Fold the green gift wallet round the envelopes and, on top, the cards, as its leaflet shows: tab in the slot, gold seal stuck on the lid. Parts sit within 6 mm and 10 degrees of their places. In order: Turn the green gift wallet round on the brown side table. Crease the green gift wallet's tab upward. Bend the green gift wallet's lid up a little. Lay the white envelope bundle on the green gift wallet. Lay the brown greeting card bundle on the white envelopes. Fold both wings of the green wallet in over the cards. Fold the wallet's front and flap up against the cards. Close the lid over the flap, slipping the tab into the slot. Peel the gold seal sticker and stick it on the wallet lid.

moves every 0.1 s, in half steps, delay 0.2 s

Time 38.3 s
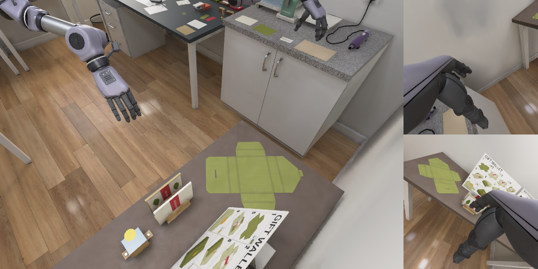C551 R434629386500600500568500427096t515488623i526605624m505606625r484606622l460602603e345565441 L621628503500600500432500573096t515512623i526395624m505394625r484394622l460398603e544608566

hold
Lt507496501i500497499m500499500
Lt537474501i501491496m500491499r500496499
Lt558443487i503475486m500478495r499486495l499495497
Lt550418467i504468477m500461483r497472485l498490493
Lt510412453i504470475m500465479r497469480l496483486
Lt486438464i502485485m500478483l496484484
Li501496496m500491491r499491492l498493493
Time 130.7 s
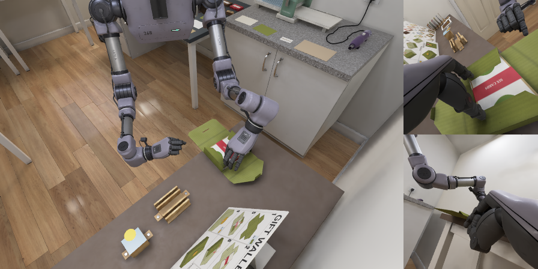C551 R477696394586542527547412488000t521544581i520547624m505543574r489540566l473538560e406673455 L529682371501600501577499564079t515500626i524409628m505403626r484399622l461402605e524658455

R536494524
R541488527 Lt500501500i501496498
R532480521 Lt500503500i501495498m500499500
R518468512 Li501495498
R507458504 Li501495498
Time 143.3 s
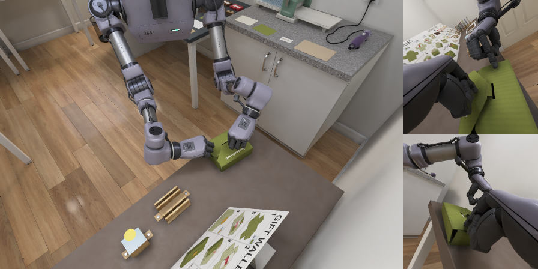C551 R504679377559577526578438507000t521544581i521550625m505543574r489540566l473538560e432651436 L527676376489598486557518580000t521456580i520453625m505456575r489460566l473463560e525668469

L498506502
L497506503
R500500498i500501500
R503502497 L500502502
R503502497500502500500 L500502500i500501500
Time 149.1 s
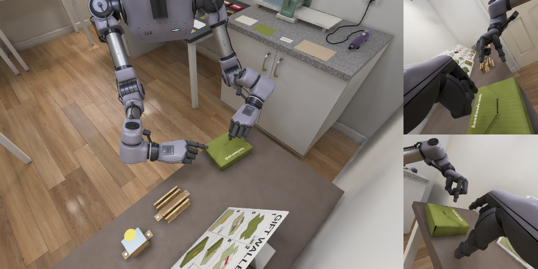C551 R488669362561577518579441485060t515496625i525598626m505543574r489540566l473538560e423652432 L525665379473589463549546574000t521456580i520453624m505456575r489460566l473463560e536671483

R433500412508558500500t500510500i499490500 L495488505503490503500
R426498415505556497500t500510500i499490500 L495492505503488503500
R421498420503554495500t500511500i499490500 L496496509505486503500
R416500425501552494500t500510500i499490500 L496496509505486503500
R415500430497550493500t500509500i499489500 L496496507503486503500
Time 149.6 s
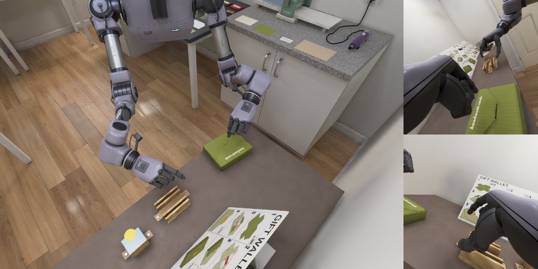C551 R469669336564576489557444440034t515513625i524581626m505543574r489540566l473538560e413656433 L524662381474589463539545580000t521456580i520453624m505456575r489460566l473463560e532673483

R414498436494548490500t500507500i499489500 L496496509503486503500
R408498441492548490500t500508500i499489500 L496498509505486505500
R403500446490546488500t500509500i500494500 L498496510503486505500
R403498448488544487500t500500499i500497499 L500496510503486505500
R419504456488536489500t501511497i499486496m500500498r500500498l500500499 L500494510503486505500
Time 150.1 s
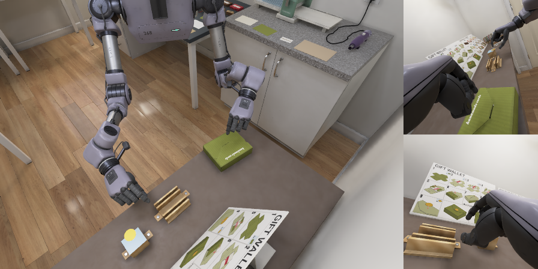C551 R448668320560571463527438426015t515524625i522566626m505543574r489540566l473538560e407659435 L523661383475590463528543586000t521456580i520453624m505456575r489460566l473463560e527675484

R443510463490528492500t500501500i500498500m500501500r500500499l500500499 L500496510503486505500
R471516471493518494500t500502501m500500501l500500501 L500494510503486505500
R494520478497510497500t500501500i500500501m500500501l500500501 L500494510503486505500
R509524479498504500500t499501500i500502500r500500501 L502494509503486505500
R514528481 L502494511501486506500
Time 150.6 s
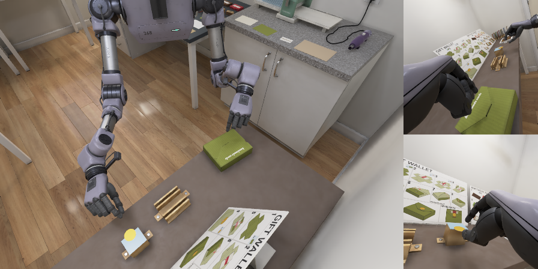C551 R433671309554562443502431428007t515530624i522561626m505543575r489540565l473538560e402659434 L523660386476589462513542590000t521456580i520453624m505456575r489460566l473463560e520677486

R519528480 L502494511501486506500
R518528483 L502496511503488505500
R511516488 L501498506502492502500
hold
R500502500 L500500500
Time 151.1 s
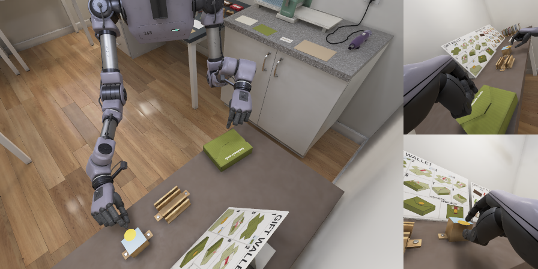C551 R437677304553562442502431428007t515530624i522563625m505543574r489540566l473538560e404655430 L524658388476589461502541591000t521456580i520453624m505456575r489460566l473463560e516677487

hold
hold
hold
R506500491
R514500483
R519498480
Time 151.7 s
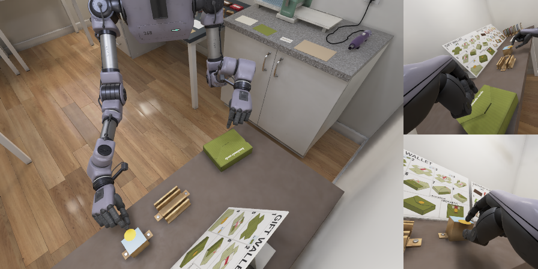C551 R437677304553562442502431428007t515530624i522563625m505543574r489540566l473538560e404654429 L524658388476589461501541591000t521456580i520453624m505456575r489460566l473463560e516678488

R516500481
R511500488
hold
hold
Rt500501500i500499500
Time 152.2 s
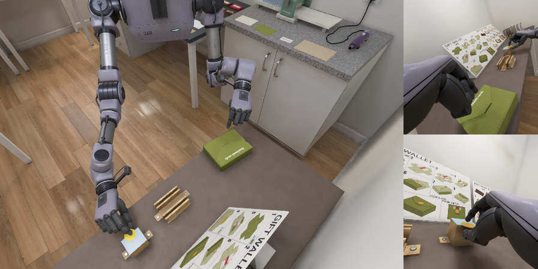C551 R440677300553562442502431428007t515530624i522563625m505543574r489540566l473538560e405647423 L524658388477589460501541591000t521456580i520453624m505456575r489460566l473463560e516678488

Rt501504500i500496500
R500498500
Rt500504500i499496500
Rt500503500i500496500
Rt500503500i500496500
Rt500503500i500496500
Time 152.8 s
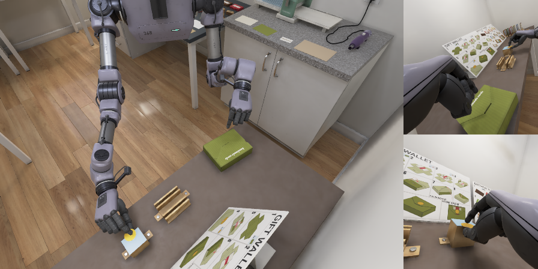C551 R440677300553562442502431428002t515534624i521559625m505543574r489540566l473538560e406647423 L524658388476589461501541591000t521456580i520453624m505456575r489460566l473463560e516678488

Rt500504500i500496500
Rt500504500i500495500
Rt500504500
Rt500504500
Rt500502499i500496498l500500499
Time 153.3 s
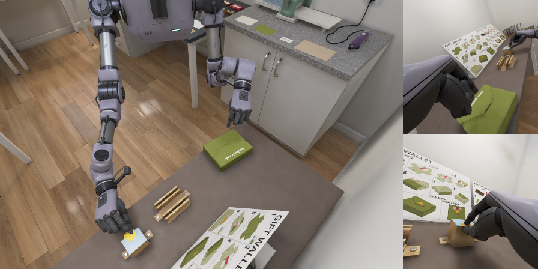C551 R440677300553562442502431428000t515539624i521552626m505543574r489540566l473538560e406647423 L524658388476589461501541591000t521456580i520453624m505456575r489460566l473463560e516678488

R500498500t501506497i500492496m500500498r500500498l500500498
Rt501510496i499488495m500500497r500500497l500500497
Ri499490496m500500497
Rm500500497r500500497l500500498
R498498500t502511496m500500497r500500497l500500498
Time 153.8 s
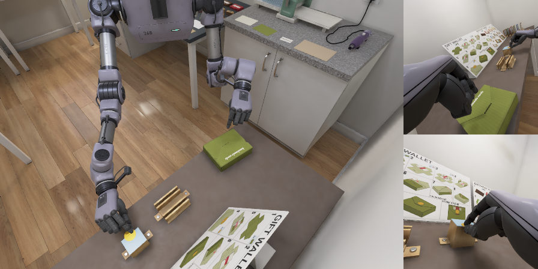C551 R441677300553562442502431428000t515540624i521550625m505544573r489540565l473538558e406647423 L524658388477589461501541591000t521456580i520453624m505456575r489460566l473463560e516678488

Rm500500497l500500498
Rm500500497r500500497l500500498
hold
Rm500500497r500501497l500501498
hold
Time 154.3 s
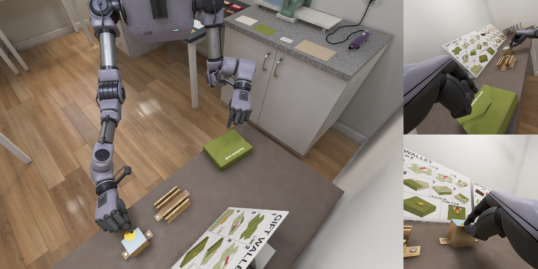C551 R441677300553562442502431428000t514541624i521550625m505544568r489540560l473538555e406647423 L524658388477589461501541591000t521456580i520453624m505456575r489460566l473463560e516678488

Rm500500497r500501498l500501498
hold
R498496500
R498494500t503510496m500501499r500501499l500501499
R498490500
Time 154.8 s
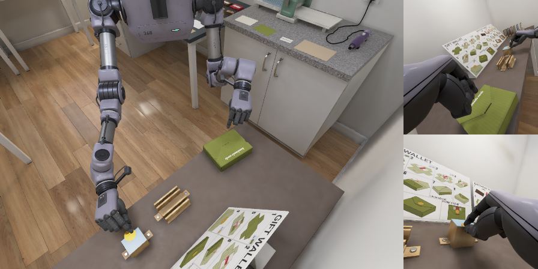C551 R441677300553562442502431428000t514541624i521550625m505544564r488541557l473539552e406647423 L524658388477589461501541591000t521456580i520453624m505456575r489460566l473463560e516678488

R498486500
R498482502
R498472502t504513496i499493497r500501500l500501499
R495450503t505515495
R493432505t505514496i500495498
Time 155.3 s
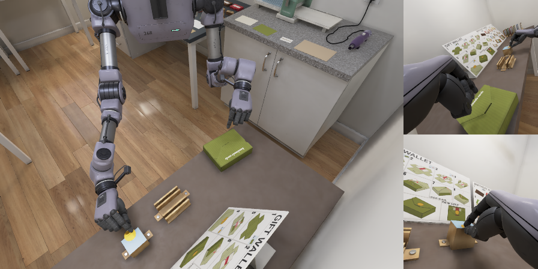C551 R441675300553562442502431428000t512538624i520547624m505545563r488542556l472540551e407648424 L524658388477589461501541591000t521456580i520453624m505456575r489460566l473463560e516678487

R491438502t506516495i500497499
R497486505t503506498i500497499l500500501
Rt503506498i500496498
Rt503504499i500497499
Rt502500500i500501500
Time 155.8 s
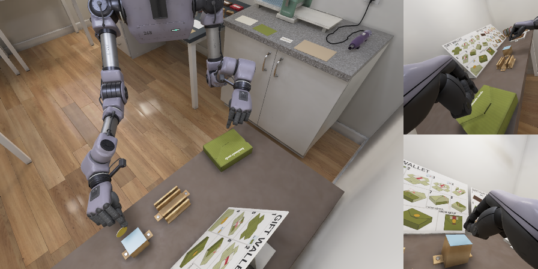C551 R440665300553562442502431428000t513545622i520544623m505545563r488543556l472541551e407650426 L524658388476589461501541591000t521456580i520453624m505456575r489460566l473463560e516677488

Rt502499500m500500501r500499501l500499501
R510502512502494498500i500501500m500500502r500499502
R526502532505486495500m500500503l500499502
R538502549508480493500r500499502
R543500554508476493500
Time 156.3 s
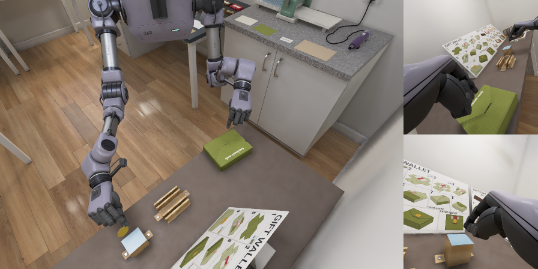C551 R441666301554562443503431428000t512545622i520545623m505545564r488542557l472540552e408651426 L524658388476589461501541591000t521456580i520453624m505456575r489460566l473463560e516678488

R544500552508474491500t502501500i500499500
R542500550510476492500t502502500i500498500m500500499
R544502552510476492500t503503499i500497499r500501499l500500499
R543502554510476492500t503502500i500498499
R543502554510474492500t503504500i500497499
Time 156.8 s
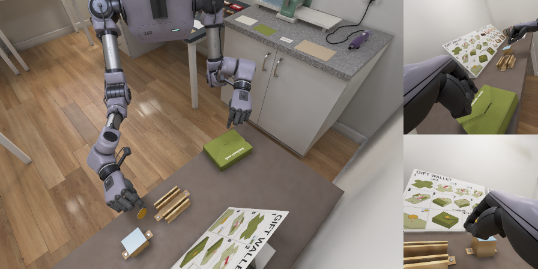C551 R452666315568562460514436424000t513545622i520545624m505545566r488541559l472539553e408657432 L524658388476589461501541591000t521456580i520453624m505456575r489460566l473463560e516678488

R544502552508474491500
R544502552508476493500m500500501r500499501l500500501
R544502552510476494500t505505499i500495498
R546502553510474492500t505505499m500499501
R544502552510474492500r500500501
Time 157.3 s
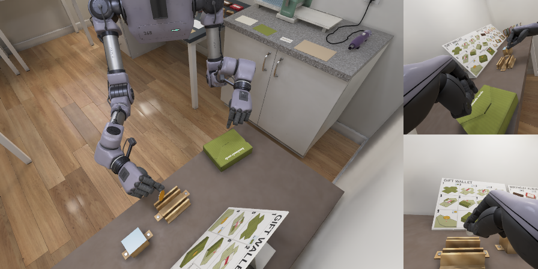C551 R466667332579559483528441424000t510546623i520545624m505545566r488542558l472539553e410661437 L524658388476589461501541591000t521456580i520453624m505456575r489460566l473463560e516678488

R544502552510476492500t505502500i500498499m500500501
R546502553510476492500t504501499m500500501l500499501
R544502551508476493500r500500501
R544502551508476493500t504502499m500500501
R546502553510474492500i500499500
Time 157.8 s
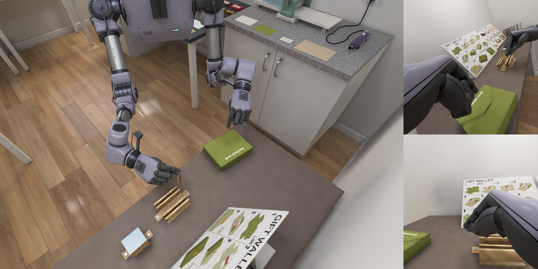C551 R477667345584554505539445426000t510545623i520545624m505544567r488541559l473539554e413662439 L524658388477589461501541591000t521456580i520453624m505456575r489460566l473463560e516678488

R544504552510476492500t503502499i500501500
R546502553510476492500
R546502551510476494500
R535502538507480495500
R517500518t502500500
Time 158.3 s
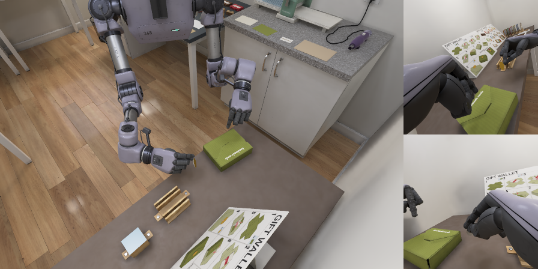C551 R489667360584547527551448432000t510545622i520545623m505544568r488541560l473538554e419662441 L524658388477589461501541591000t521456580i520453624m505456575r489460566l473463560e516678488

R503500505
Ri500500501
hold
Rt502500500
B500500501
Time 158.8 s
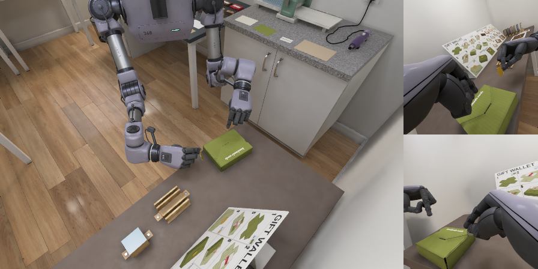C551 R493667366582544536556449435000t510545622i520545623m505544568r488541560l473538554e421661441 L524658388476589461501541591000t521456580i520453624m505456575r489460566l473463560e516678488

B500500502
Ri500501501 B499501505
Rt501500500 B499502507
B499503510
B499503512
B498503513
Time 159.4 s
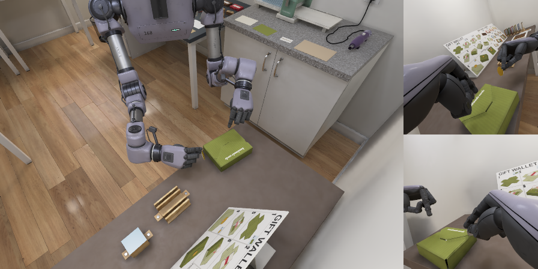C551 R496667366582544537557449436000t509545622i520545624m505544568r488541560l473538554e422661441 L526658390477589460500541591000t521456580i520453624m505456575r489460566l473463560e516678489

B498504514
Ri500502501 B498504516
B498505518
Rt501500500 B497505518
Rt501499499 B497505517
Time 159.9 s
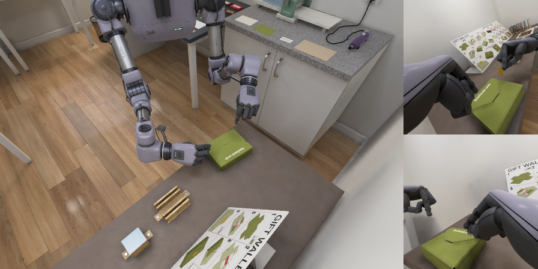C551 R504668370580544541560449438000t509545622i520545624m505544568r488541560l473538554e428661441 L533659395479589459495541591000t521456580i520453624m505456575r489460566l473463560e519678493

B498504517
B498504516
B498504515
B498504514
B499503512
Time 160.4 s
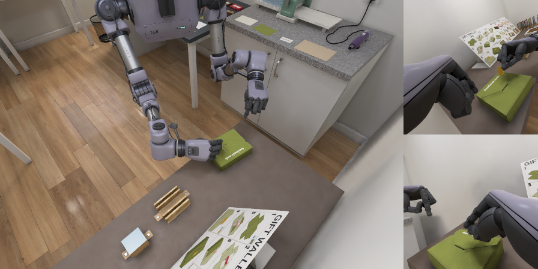C551 R516667375577544546564449442000t509544621i520545624m505544568r488541560l473538554e434661441 L543658402482589458490541591000t521456580i520453624m505456575r489460566l473463560e522678499

B499502510
B499502508
B499502506
Ri500502501
hold
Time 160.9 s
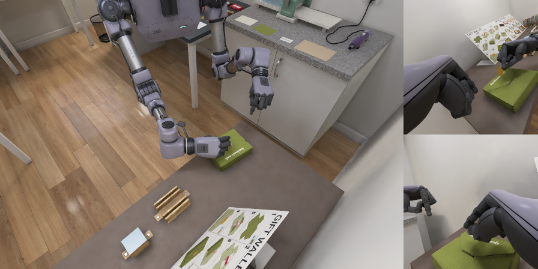C551 R523667379575544549566449445000t509544621i520545624m505544568r488541560l473538554e439661442 L549658407483589457486541590000t521456580i520453624m505456575r489460566l473463560e524678503

hold
hold
hold
hold
hold
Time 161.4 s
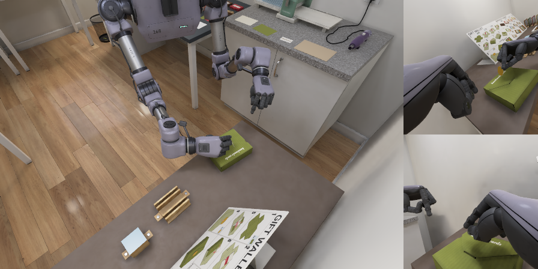C551 R523667380575544550566449445000t509544621i520545624m505544568r488541560l473538554e439661442 L550658407484589457485541590000t521456580i520453624m505456575r489460566l473463560e524678504

R501512504
R504524509
R504526509
R503518505
R498512500
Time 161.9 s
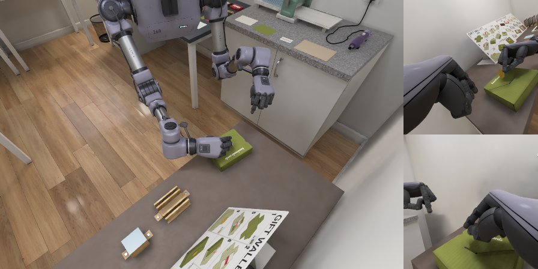C551 R524671381575544550566449445000t509544621i520545624m505544568r488541560l473538554e439662443 L550658407484589457485541590000t521456580i520453624m505456575r489460566l473463560e524678504

R496508499500500502500
R494506499499500504500
R494504499499500506500
R492504498499500506500
R494504499499500506500
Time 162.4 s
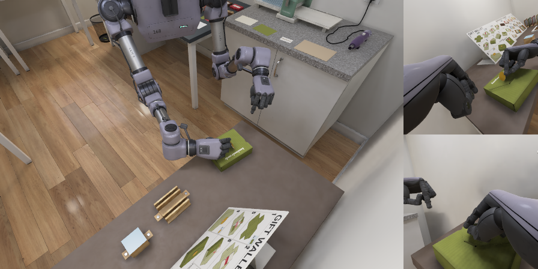C551 R523673381574546549567450446000t509544621i520545624m505544568r488541560l473538554e439662443 L550658407484589457485541590000t521456580i520453624m505456575r489460566l473463560e524678504

R494504499498500508500
R494504499498500508500
R496502499499500506500
hold
hold
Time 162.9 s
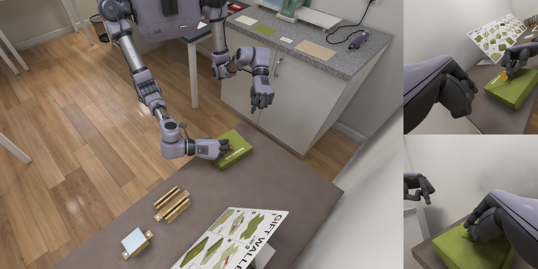C551 R521675381571551549570453446000t509544621i520545624m505544568r488541560l473538554e439662443 L550658407484589457485541590000t521456580i520453624m505456575r489460566l473463560e524678504

hold
R500500500498500502500 L486512479497516497500
R500502500497500503500 L474524458491532492500
R500502498499500504500 L470528449490538490500
R500502498499500504500 L470526449490536492500
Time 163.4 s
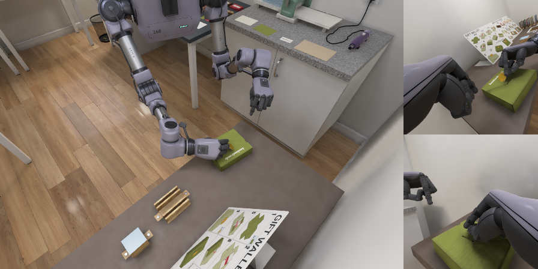C551 R521675381570552548571454447000t509544621i520545624m505544568r488541560l473538554e439662443 L548660404482588457493543590000t521456580i520453624m505456575r489460566l473463560e525677503

R500502500499500504500 L468528448490538492500
R500502500499500504500 L468528448490538492500
R500502500499500506500 L468528448488538491500
R498502500499500506500 L468528448488538491500
R498504500499500504500 L468528448490538492500
